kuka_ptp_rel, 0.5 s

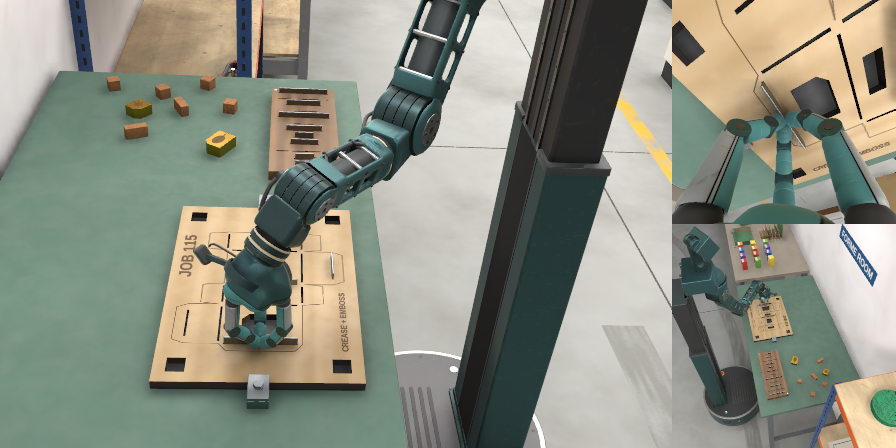R joints -53 24 74 -16 -63 -154, 398 377 31, -2 -2 -100, -87 -50 3, 0, tips 0 -6 151, 9 5 152, -5 3 151. Torso joints 806. Base. Camera 375 1215 853, -7 -80 -59, -100 4 6

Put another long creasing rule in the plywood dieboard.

PTP_REL {A1 0.13, A2 0.09, A3 -0.01, A4 0.09, A5 -0.05, A6 -0.16}
GRIP(1.6)
SET_thumb({thumb_x 0.0, thumb_y -21.2, thumb_z 14.1})
SET_index({index_x 30.2, index_y 17.1, index_z 23.1})
SET_middle({middle_x -27.6, middle_y 16.4, middle_z 22.4})
